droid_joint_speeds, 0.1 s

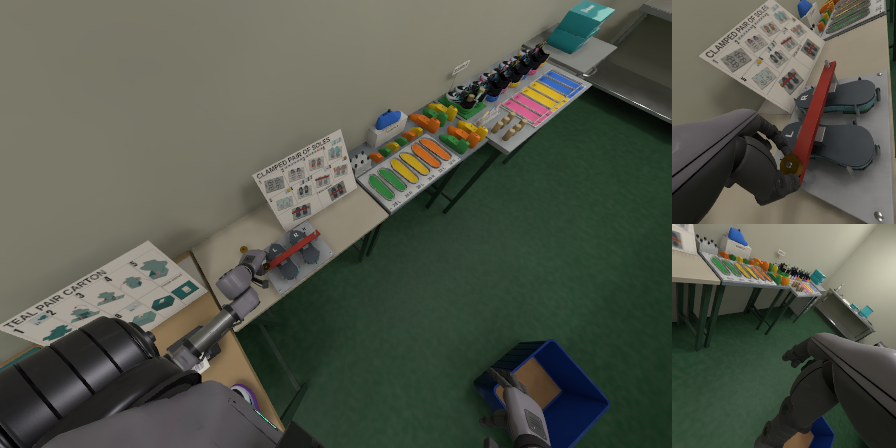R joints -51 58 134 2 -45 57, 296 -373 251, 0 0 -100, 100 0 0, 96, tips 15 -12 123, 26 105 124, 5 106 125, -16 106 122, -40 102 103. L joints -36 16 106 -16 -41 50, 266 393 93, 0 0 -100, -88 -47 0, 15, tips 17 -26 124, 22 -66 125, 5 -45 62, -12 -43 56, -28 -40 51. Torso joints 657. Base. Head 32 64. Camera 213 33 949, 37 23 -90, 53 -85 0

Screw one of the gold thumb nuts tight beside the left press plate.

[0.00, -0.01, 0.00, 0.00, 0.00, -0.01, 0.00, 0.000, 0.000, 0.000, 0.000, 0.000, 0.000, 0.000, 0.000, 0.000, 0.000, 0.000, 0.000, 0.000, 0.000, 0.000, -0.02, 0.01, 0.02, 0.00, 0.00, 0.01, 0.84, 0.000, 0.000, 0.000, 0.001, -0.012, 0.002, 0.000, 0.000, 0.000, 0.000, 0.000, 0.000, 0.000, 0.000, 0.000, 0.000, 0.000, 0.000, 0.00, 0.00, 0.00]
